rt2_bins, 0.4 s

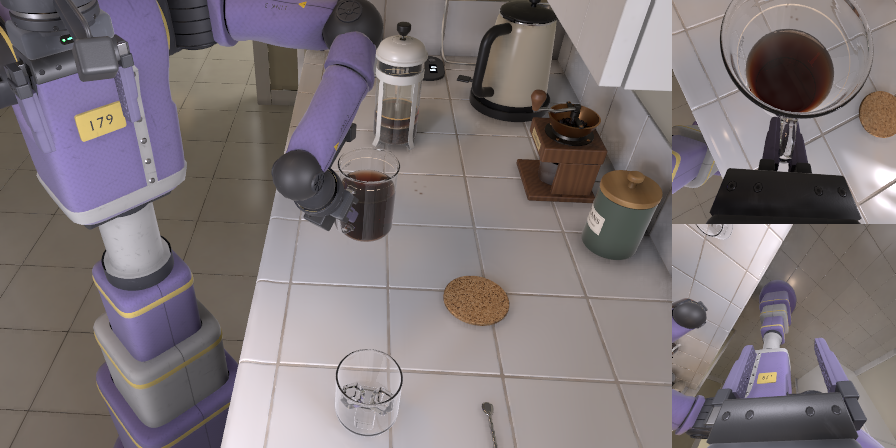R 325 -111 411, 0 0 -100, 0 -100 0, 68. L 297 232 104, -14 62 -77, 97 22 0, 8. Camera 805 -255 683, -56 51 -65, 67 74 1

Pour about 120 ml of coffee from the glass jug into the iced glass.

0 128 128 128 128 128 128 0 131 111 128 128 129 105 255
